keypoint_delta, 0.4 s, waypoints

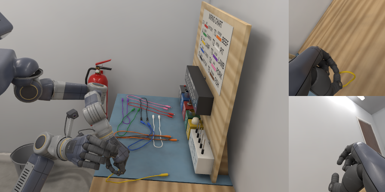R -34 405 543, 98 15 -13, 1 -72 -70, 11, tips 17 29 106, 18 66 108, 6 43 74, -10 40 66, -21 39 60. L -65 678 783, -3 100 2, -86 -4 51, 0, tips 17 -39 107, 19 -52 108, 7 -45 63, -10 -43 56, -22 -42 51. Base. Camera 786, 3 41 91, 100 -7 0

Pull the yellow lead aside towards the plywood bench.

R499499500501504503501498497t500499500i500499500m501500500r500500500l500500500 L507560432505501493507499499t503482488i504516488m500500501r500500500l501501500 B500500500
